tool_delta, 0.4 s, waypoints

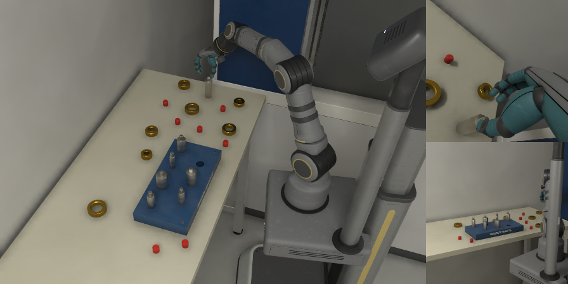R -1 997 1397, 0 100 -1, -83 0 56, 38, tips 12 14 105, 20 64 105, 5 64 105. Base. Camera 1118, 2 69 72, 100 -2 0

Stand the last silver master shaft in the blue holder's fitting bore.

R484499506500500500499t500500500i500500500m500500500
